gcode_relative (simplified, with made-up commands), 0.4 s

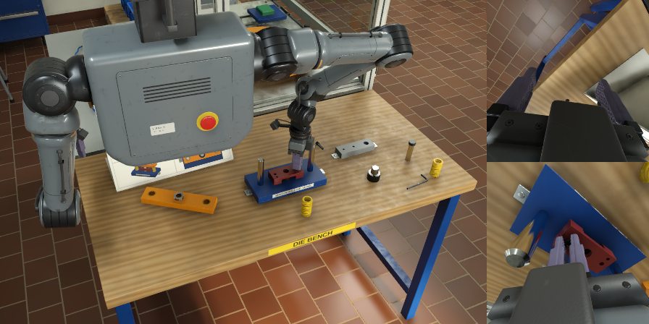R 223 -415 71, 0 0 -100, -82 58 0, 11. L 380 300 132, 0 0 -100, 63 -77 0, 94. Base. Camera -938 119 1144, 73 -22 -64, -29 -96 0

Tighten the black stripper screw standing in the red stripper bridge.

T1 G91 G1 X0.2 Y0.1 Z0.8 A0.0 B0.0 C-48.0 S0.0
